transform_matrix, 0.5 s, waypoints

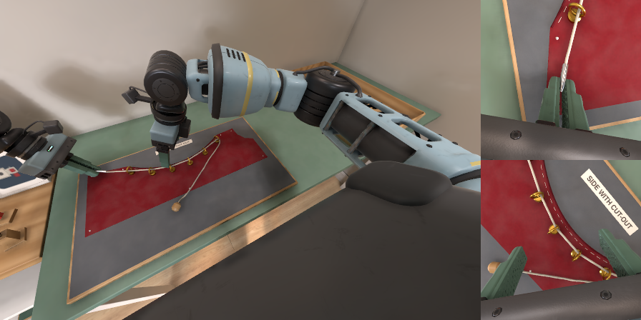R 557 3 105, 15 27 -95, 87 -48 0, 88. L 640 233 44, -16 -42 -89, -94 35 0, 5. Base. Camera 208 -34 447, 53 -28 -80, -46 -89 0
right matrix: 0.460 0.875 0.154 0.557 0.831 -0.485 0.273 0.003 0.313 0.003 -0.950 0.105; gripper: 0.088
left matrix: -0.313 -0.936 -0.159 0.640 -0.836 0.351 -0.421 0.233 0.450 0.001 -0.893 0.044; gripper: 0.005
base: 0.000 0.000 0.000

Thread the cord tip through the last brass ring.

right matrix: 0.305 0.950 0.066 0.523 0.925 -0.312 0.215 -0.123 0.225 -0.004 -0.974 0.128; gripper: 0.110
left matrix: -0.222 -0.970 -0.100 0.642 -0.886 0.244 -0.394 0.267 0.407 0.001 -0.914 0.033; gripper: 0.000
